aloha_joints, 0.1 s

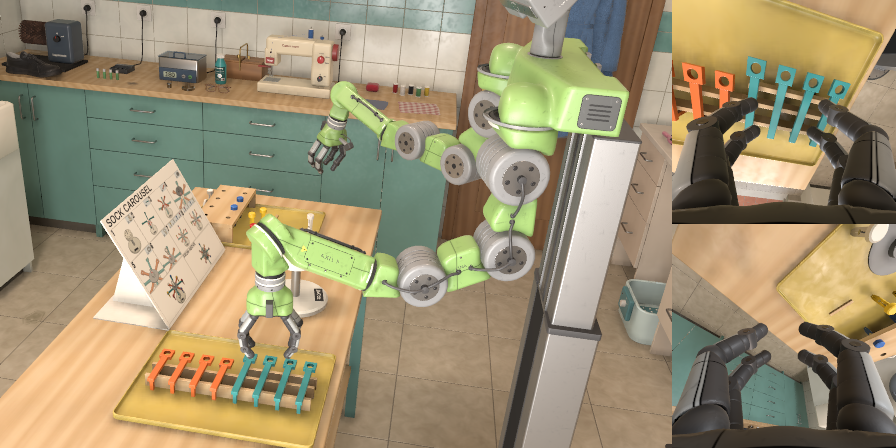R joints 40 25 55 25 36 -109 -56, 558 -592 1038, 22 -16 -96, 63 78 1, 34, tips 18 -25 146, 18 24 146, -18 25 146, -18 -24 147. L joints 13 -4 59 56 58 -145 58, 513 293 962, -1 -1 -100, -98 -22 1, 67, tips 18 46 147, 18 -37 147, -18 -37 147, -18 37 147. Torso joints 789. Base. Camera 248 1449 1809, 11 -90 -43, -99 -16 7
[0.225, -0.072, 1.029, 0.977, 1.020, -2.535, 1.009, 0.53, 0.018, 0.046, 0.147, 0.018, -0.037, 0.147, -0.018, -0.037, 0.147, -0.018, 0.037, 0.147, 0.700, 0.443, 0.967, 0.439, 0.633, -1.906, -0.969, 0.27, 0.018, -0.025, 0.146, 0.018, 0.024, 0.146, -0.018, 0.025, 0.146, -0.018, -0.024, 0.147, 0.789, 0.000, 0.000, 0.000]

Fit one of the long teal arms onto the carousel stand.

[0.260, -0.006, 0.917, 1.013, 0.981, -2.495, 0.750, 0.39, 0.018, 0.037, 0.147, 0.018, -0.025, 0.147, -0.018, -0.025, 0.147, -0.018, 0.025, 0.147, 0.701, 0.442, 0.968, 0.439, 0.634, -1.907, -0.969, 0.27, 0.018, -0.025, 0.146, 0.018, 0.025, 0.146, -0.018, 0.025, 0.146, -0.018, -0.025, 0.147, 0.789, 0.000, 0.000, 0.000]
